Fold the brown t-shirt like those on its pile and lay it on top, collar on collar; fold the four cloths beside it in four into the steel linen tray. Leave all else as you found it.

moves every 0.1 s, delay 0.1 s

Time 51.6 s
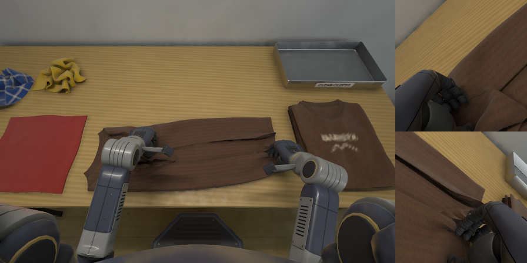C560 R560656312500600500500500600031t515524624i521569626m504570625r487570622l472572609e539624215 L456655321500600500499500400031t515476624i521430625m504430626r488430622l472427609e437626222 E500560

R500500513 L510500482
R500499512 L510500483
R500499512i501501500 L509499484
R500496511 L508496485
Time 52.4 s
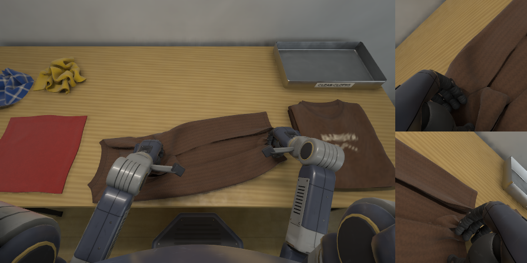C560 R560651321500600500501500600031t515524624i522570625m504570625r487570622l472572609e542628227 L462650308500600500499500400031t515476624i521430625m504430626r488430622l472427609e432622213 E500560

R500490503 L503491494
R500495501 L501495497
hold
hold
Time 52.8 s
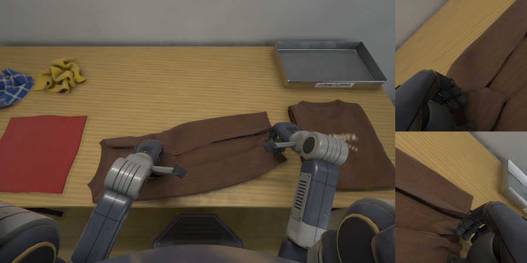C560 R560649322500600500500500600031t515524624i521570626m504570625r487570622l472572609e543629229 L463648307500600500499500400031t515476624i521430625m504430626r488430622l472427609e432622213 E500560

hold
hold
hold
R502494499t500498500i500502500m500503501r500502500l501503500 L494494499t500503500i500497500m500497500r500497500l500498500
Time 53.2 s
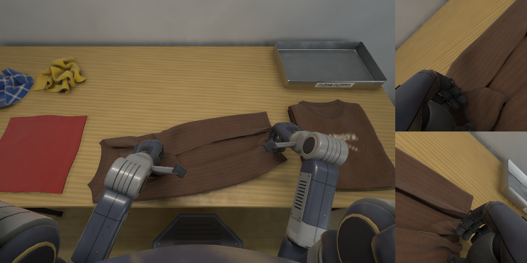C560 R560649322500600500500500600031t515524624i521570626m504570625r487570622l472572609e543629229 L463648307500600500499500400031t515476624i521430625m504430626r488430622l472427609e432622213 E500560

R505489498 L487487499
R509485496t500498500r500502500 L478483499t500502500i500498500r500498500
R512482495m500501500l500501500 L471482499
R514484495 L465484499
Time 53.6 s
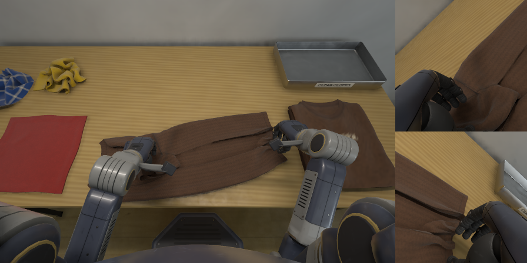C560 R564643321500600500500500600035t515522624i521572626m504572626r487573622l473575609e543629232 L454642307500600500499500400036t515479624i521428625m504427626r488427622l472426609e434622212 E500560

R516488494 L461488499
R517491493 L459492498
R517491493 L457493498
R517491492 L456493498
